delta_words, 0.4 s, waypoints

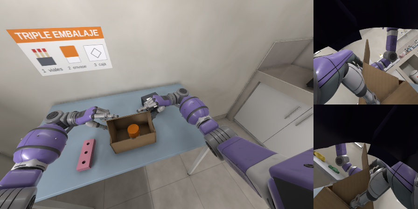R -51 371 338, -76 54 -36, -44 -83 -34, 65, tips 23 -5 125, 15 106 123, 6 43 75, -10 40 66. L -201 372 293, 83 54 13, -55 84 4, 66, tips 18 11 124, 15 -96 126, 6 -44 74, -10 -40 66. Base. Camera 529, 0 67 74, 100 0 0

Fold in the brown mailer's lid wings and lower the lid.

R left 5 down 14 near 17 tipaway 23 ccw 1 tipright 13 open 11t492488495m500500500r500500500 L right 17 down 13 near 12 tipaway 12 cw 1 tipleft 24 open 2t495502499i501501500m500500499r500500499 B500500500
